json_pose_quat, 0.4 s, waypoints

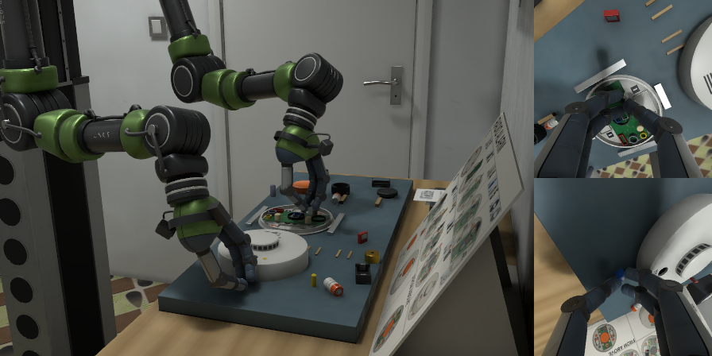R 492 -304 49, 39 33 -86, -1 94 35, 1, tips 0 -11 145, 12 11 147, -12 4 145. L 516 -30 76, 15 3 -99, -56 -82 -11, 0, tips 0 8 145, 12 -9 147, -12 -4 145. Base. Camera 798 -1022 431, -33 90 -28, 94 33 -3
{"right": {"position": [0.492, -0.304, 0.049], "rotation": [0.199, 0.029, 0.964, 0.177], "gripper": 0.001, "thumb": [0.000, -0.011, 0.145], "index": [0.012, 0.011, 0.147], "middle": [-0.012, 0.004, 0.145]}, "left": {"position": [0.516, -0.030, 0.076], "rotation": [0.037, -0.951, 0.298, -0.066], "gripper": 0.000, "thumb": [0.000, 0.008, 0.145], "index": [0.012, -0.009, 0.147], "middle": [-0.012, -0.004, 0.145]}, "base": [0.000, 0.000, 0.000]}

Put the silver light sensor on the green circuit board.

{"right": {"position": [0.492, -0.304, 0.048], "rotation": [0.199, 0.029, 0.964, 0.176], "gripper": 0.000, "thumb": [0.000, -0.006, 0.144], "index": [0.012, 0.002, 0.143]}, "left": {"position": [0.499, -0.022, 0.076], "rotation": [0.053, -0.997, -0.025, -0.052], "thumb": [0.000, 0.004, 0.144], "index": [0.012, -0.002, 0.144], "middle": [-0.012, -0.003, 0.145]}}
